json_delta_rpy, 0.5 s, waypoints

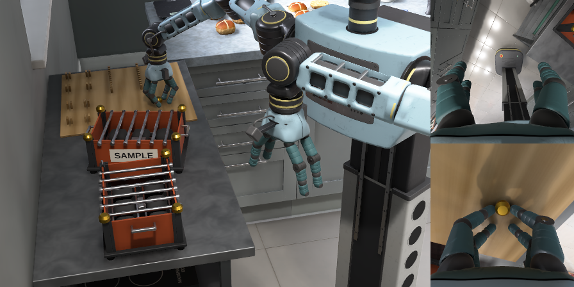R 90 -741 23, 0 0 -100, -99 10 0, 22, tips 19 -18 132, 19 20 131, -19 19 131, -19 -19 132. L 397 109 296, 0 0 -100, 0 -100 0, 112, tips 19 66 131, 19 -66 131, -19 -66 131, -19 66 131. Base. Camera 1124 803 960, -54 -67 -51, -76 65 -4

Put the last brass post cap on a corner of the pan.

{"right": {"position": {"x": -0.8, "y": 0.0, "z": -1.4}, "rotation": {"roll": 0.0, "pitch": 0.3, "yaw": 0.0}, "grip": 0.19, "thumb": {"thumb_x": 0.0, "thumb_y": 0.5, "thumb_z": -0.5}, "index": {"index_x": 0.0, "index_y": 0.0, "index_z": -1.0}, "middle": {"middle_x": 0.0, "middle_y": -9.1, "middle_z": 0.0}, "ring": {"ring_x": 0.0, "ring_y": 9.6, "ring_z": -0.6}}, "left": {"position": {"x": -0.2, "y": -0.6, "z": 0.2}}}
